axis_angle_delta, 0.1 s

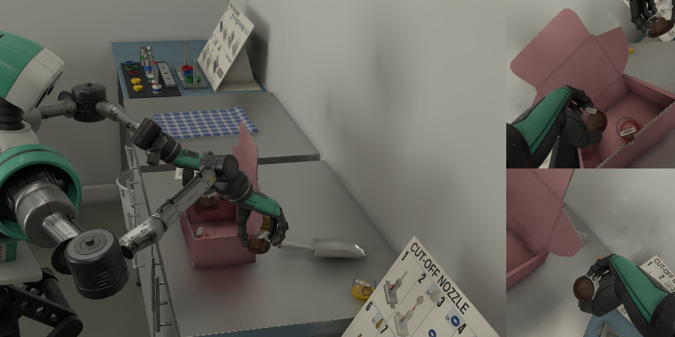R 487 -382 1016, 0 -1 -100, 100 -6 0, 47, tips 15 14 124, 21 77 126, 4 76 126, -12 71 122, -27 73 109. L 500 -107 986, 24 -12 -96, -86 44 -27, 49, tips 15 -14 124, 21 -78 125, 4 -78 125, -12 -72 122, -28 -74 109. Base. Camera -243 -1604 1851, 45 78 -43, 87 -49 4

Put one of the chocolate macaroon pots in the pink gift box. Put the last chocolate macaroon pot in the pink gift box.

right position: 0.0 0.0 0.1; rotation: 0.65 -0.74 0.19 0.1; gripper: 3.2; thumb: 0.1 0.8 -0.1; index: 0.0 -0.4 0.0; middle: 0.0 -0.4 -0.1; ring: 0.0 0.0 0.0; little: 0.0 0.0 0.0
left position: -0.5 -5.3 -2.6; rotation: 0.02 0.03 1.00 0.5; gripper: 3.4; thumb: 0.0 -0.9 -0.1; index: 0.0 0.4 -0.1; middle: 0.0 0.4 -0.1; ring: 0.0 0.0 0.0; little: 0.0 0.0 0.0
base: 0.0 0.0 0.0
